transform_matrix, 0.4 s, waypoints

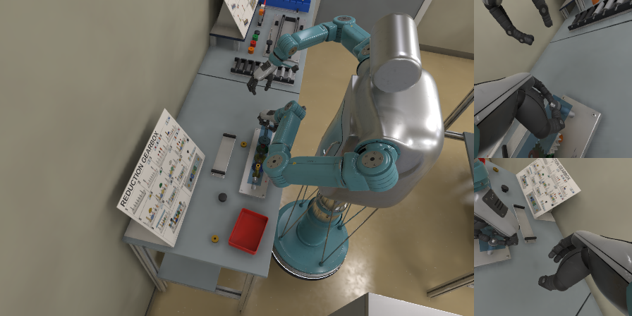R 432 -258 179, 0 0 -100, 82 58 0, 43, tips 15 18 125, 21 76 126, 4 76 125. L 369 -140 75, 2 0 -100, -91 42 -2, 7, tips 18 -31 107, 18 -61 108, 6 -45 63. Base. Camera 342 798 1180, 9 -56 -82, -97 -23 5
right matrix: -0.577 0.817 -0.002 0.432 0.817 0.577 0.003 -0.258 0.004 0.000 -1.000 0.179; gripper: 0.043; thumb: 0.015 0.018 0.125; index: 0.021 0.076 0.126; middle: 0.004 0.076 0.125
left matrix: -0.422 -0.906 0.019 0.369 -0.907 0.422 0.002 -0.140 -0.010 -0.017 -1.000 0.075; gripper: 0.007; thumb: 0.018 -0.031 0.107; index: 0.018 -0.061 0.108; middle: 0.006 -0.045 0.063
base: 0.000 0.000 0.000

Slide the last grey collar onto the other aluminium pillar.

right matrix: -0.584 0.812 -0.003 0.431 0.812 0.584 0.003 -0.258 0.004 -0.001 -1.000 0.179; gripper: 0.044; index: 0.021 0.075 0.125; middle: 0.004 0.076 0.126
left matrix: -0.422 -0.906 0.020 0.369 -0.906 0.422 0.001 -0.140 -0.009 -0.017 -1.000 0.074; gripper: 0.006; thumb: 0.018 -0.030 0.107; index: 0.018 -0.060 0.108
base: 0.000 -0.001 0.000
